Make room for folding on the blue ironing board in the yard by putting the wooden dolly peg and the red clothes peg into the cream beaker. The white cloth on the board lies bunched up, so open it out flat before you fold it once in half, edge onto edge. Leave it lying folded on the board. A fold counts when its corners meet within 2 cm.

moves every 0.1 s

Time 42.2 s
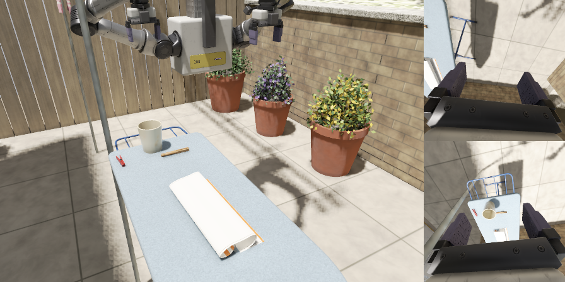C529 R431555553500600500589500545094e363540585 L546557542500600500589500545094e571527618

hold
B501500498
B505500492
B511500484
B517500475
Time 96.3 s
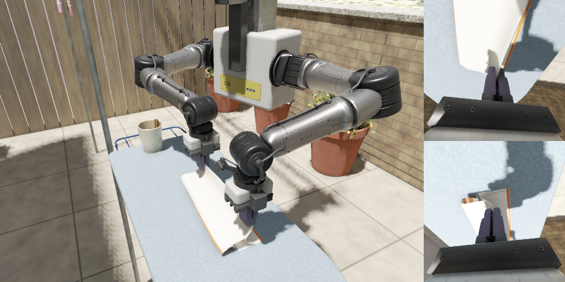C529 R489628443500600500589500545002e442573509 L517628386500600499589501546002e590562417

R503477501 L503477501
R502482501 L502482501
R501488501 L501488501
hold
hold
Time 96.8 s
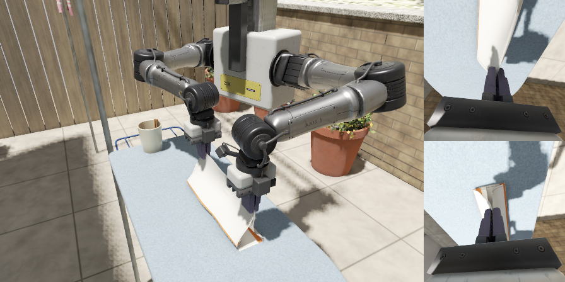C529 R490619443500600500589500545002e442568510 L518620386500600500589500546002e592559418

L500500500
R500500500
hold
hold
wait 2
L499500500
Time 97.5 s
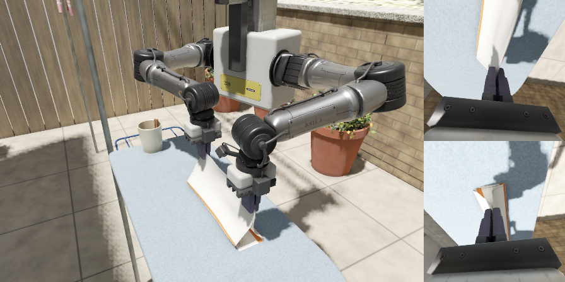C529 R490619443500600500589500545002e442568510 L518619386500600500589500546002e592559418

hold
hold
hold
R501495501 L501495502
R502489503 L502489504
R503481506 L503481506
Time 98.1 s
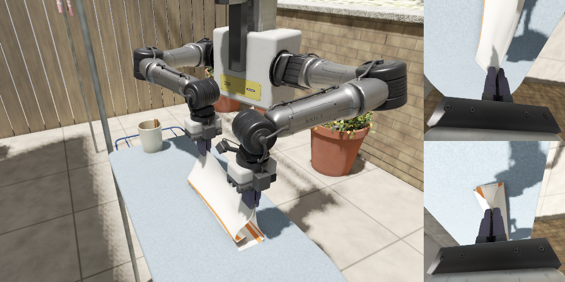C529 R490616444500600500589500545002e442567510 L518616387500600499589500546002e593559418

R504475509 L504475508
R505470510 L505470510
R505469511 L506469511e509488505
R508470511 L509470511501501500500e511488506
R512474512501501500500 L512473512
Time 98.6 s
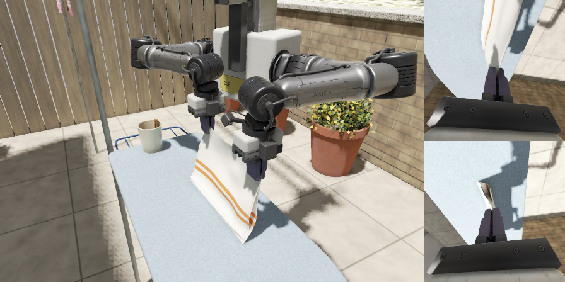C529 R493600450500600499589500545002e441559512 L522600393500600500589500545002e598554421

R519479513e506483500 L518479512
R524483513 L524483513
R527485513500500500500 L527486513
R528487513 L528487514
R528488513 L527487513
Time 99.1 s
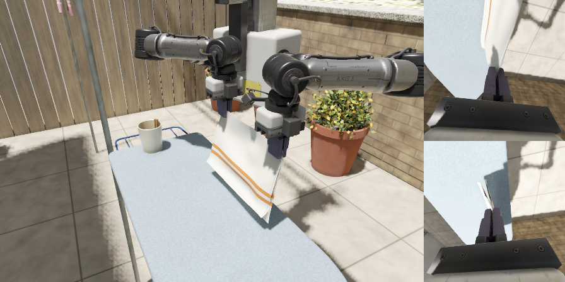C529 R507592457500600500589500545002e445552511 L535592401499600500589500545002e611555425

R525488512 L525488512
R519491509 L519491509
R512495506 L512495506
R505497503 L506497503
R501499501
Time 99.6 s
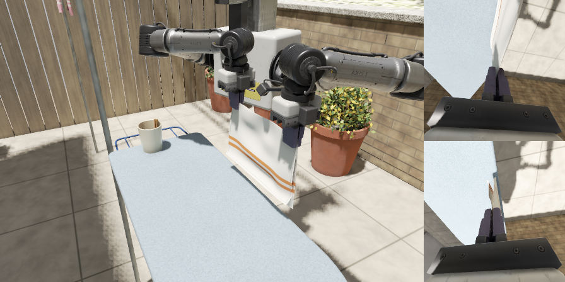C529 R514588461500600500589500545002e449549510 L543588404500600500589500545002e619559428

hold
hold
hold
hold
hold
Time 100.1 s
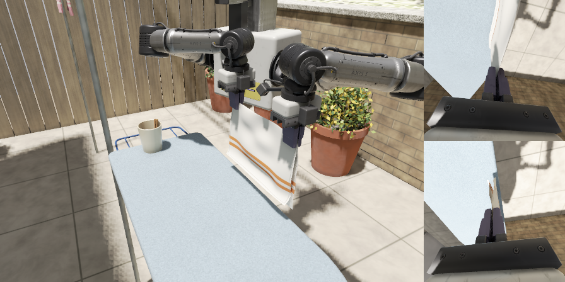C529 R514588461500600500589500545002e449549510 L543588404500600500589500545002e619559428

hold
hold
hold
hold
hold
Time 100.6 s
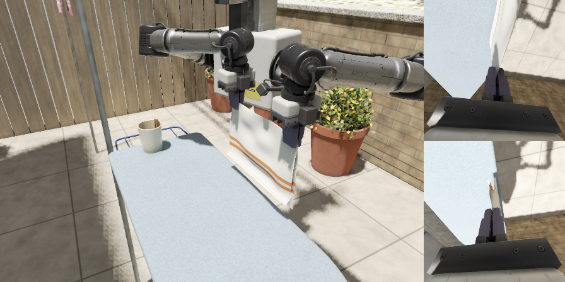C529 R514588461500600500589500545002e449549510 L543588404500600500589500545002e619559428

hold
hold
R504501502 L504501502
R509502504 L509502504
R517504508e509496497 L516504507
R522505510 L521505510
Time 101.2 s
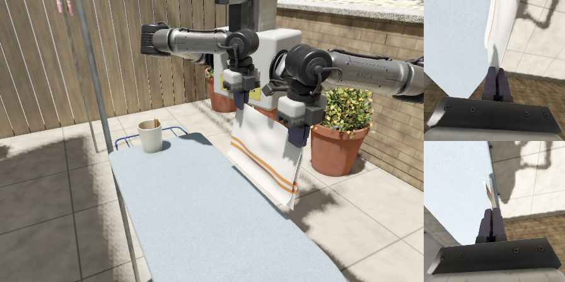C529 R519590464500600500589500545002e451548510 L547589407500600500589500545002e622561430

R524507511 L524507511
R523510511 L522510511
R516517508 L516517508
R509524505 L510524505
R504529502 L504530502
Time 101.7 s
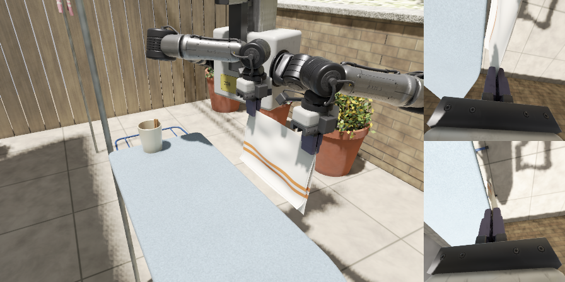C529 R528599468500600500589500545002e456551507 L556598411500600500589500545002e631571435

R501533500 L500533500
R497533498 L497532498
R493530497 L494530497
R486524494e492511501 L487525494
R480520491e490507503 L480520491
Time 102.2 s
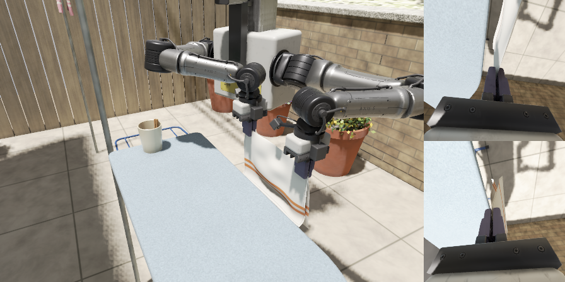C529 R524614466500600500589500545002e453560505 L552614409500600501589500545002e631573434

R474516488e486509505 L475515487
R472514486e486510505 L472514486
R471513486 L471514487
R472514487 L472515487
R473517487 L473516487
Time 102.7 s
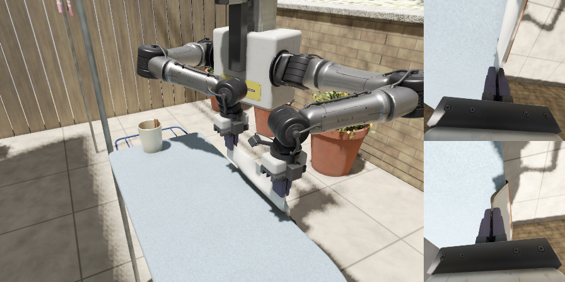C529 R509622459500600500589500545002e446565508 L537623402500600501589500545002e617566426

R474518487 L474518488
R475519488 L475519488499500500500e471494489
R476520489 L476519489
R478519489 L478518489
R479518490 L479518490
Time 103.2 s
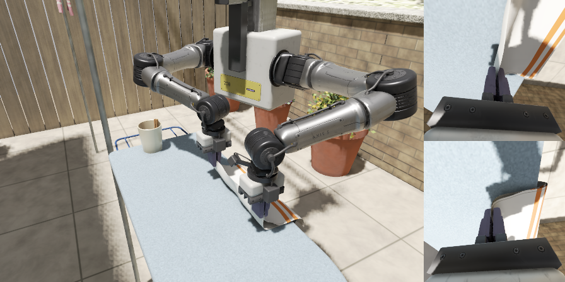C529 R496633452500600500589500545002e441572510 L525633395500600500589500545002e601565419

R480516491 L481516491
R482515492 L482515492
R484512493 L484512493
R487509493e498502501 L486509494
R490506495 L490506495
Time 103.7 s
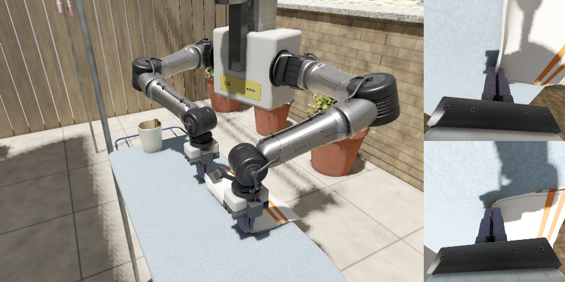C529 R487640448500600500589500545003e439577511 L516640391500600500589500545003e589566416

R494503497 L494504496
hold
hold
hold
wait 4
R498500498 L498500499
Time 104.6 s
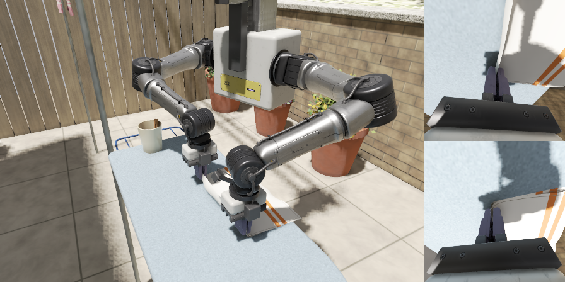C529 R486640447500600500589500545002e439577511 L515640390500600500589500545002e588567416

R496500498500500500524 L496500498500500500524
R497500499
hold
R500501500 L500500500
hold
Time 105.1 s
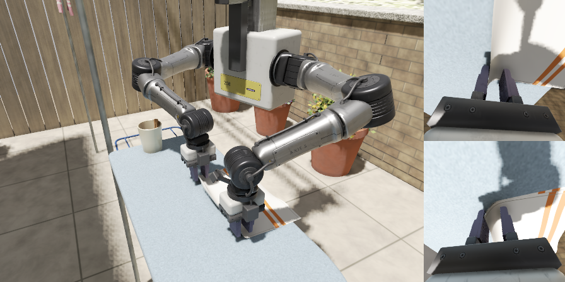C529 R485640447500600500589500545026e439577511 L514640390500600500589500545026e586567416

hold
hold
hold
R500499500
R500496500e500496500 L500496500e498493500
R500489500e500489500 L500489500e499486500
